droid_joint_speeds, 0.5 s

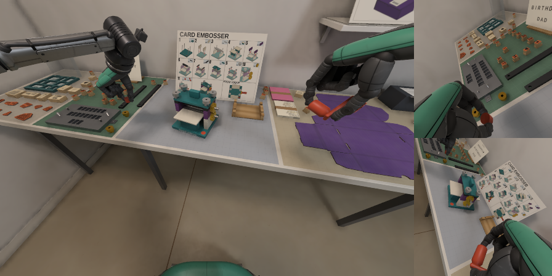R joints 103 81 -53 129 -81 83 -158, 429 -228 236, 0 0 -100, 88 48 0, 24, tips 15 20 125, 15 73 125, 6 45 63, -10 43 56, -22 42 51. L joints 121 39 -104 82 66 -100 118, 648 289 127, 13 -2 -99, -21 -98 -1, 5, tips 15 -33 124, 16 -61 125, 7 -45 63, -10 -43 56, -22 -42 51. Torso joints 149. Base. Head 0 32. Camera 198 -1 387, 69 0 -72, 0 -100 0

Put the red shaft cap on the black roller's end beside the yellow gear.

[0.00, -0.01, 0.00, 0.00, 0.00, 0.01, 0.01, 0.91, 0.000, 0.000, 0.000, 0.000, 0.000, 0.000, 0.000, 0.000, 0.000, 0.000, 0.000, 0.000, 0.000, 0.000, 0.000, 0.00, 0.01, 0.00, 0.00, 0.00, 0.00, 0.00, 1.00, 0.000, 0.000, 0.000, 0.000, 0.000, 0.000, 0.000, 0.000, 0.000, 0.000, 0.000, 0.000, 0.000, 0.000, 0.000, 0.000, -0.059, -0.157, 0.160, 0.00, 0.00]
